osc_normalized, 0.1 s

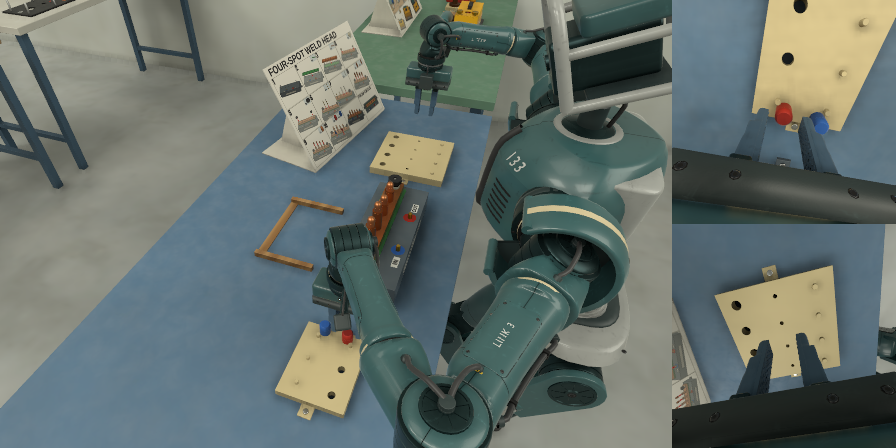R 347 -399 142, 0 0 -100, -100 0 0, 28. L 330 280 56, 0 0 -100, 100 1 0, 35. Base. Camera 184 723 736, 26 -69 -68, -94 -35 -1

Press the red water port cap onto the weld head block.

[0.000, 0.000, 0.000, 0.000, 0.000, 0.000, 0.49, 0.001, -0.006, -0.013, 0.000, 0.000, 0.000, 0.36, 0.000, 0.000, 0.000]
